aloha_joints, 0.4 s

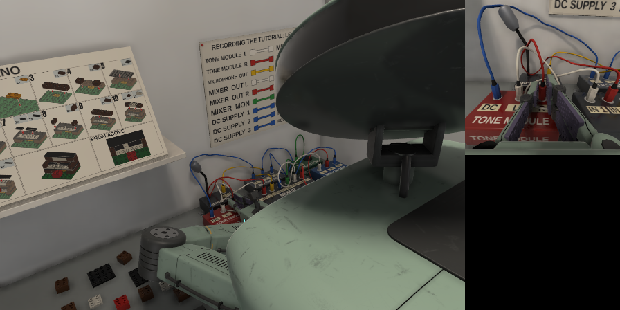R joints -30 92 111 122 3 -91 69, 815 -184 70, 99 0 -10, 1 -100 3, 13. Torso joints 582. Base. Camera -19 294 706, 78 -45 -43, -53 -84 -8
[-0.532, 1.605, 1.946, 2.129, 0.060, -1.587, 1.204, 0.11, 0.582, 0.000, 0.000, 0.000]

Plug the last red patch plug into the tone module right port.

[-0.538, 1.611, 1.935, 2.138, 0.038, -1.582, 1.214, 0.19, 0.582, 0.000, 0.000, 0.000]
